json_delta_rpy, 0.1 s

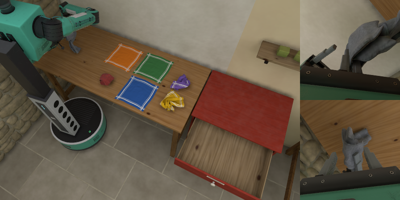R 554 98 1050, -1 15 -99, -36 -92 -14, 65. L 525 106 1014, 93 -35 -4, 27 78 -57, 4. Base. Camera -708 -1181 2385, 48 20 -85, 33 -94 -4

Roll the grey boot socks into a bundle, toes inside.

{"right": {"position": {"x": -0.8, "y": 0.7, "z": -7.9}}, "left": {"grip": 0.00}}
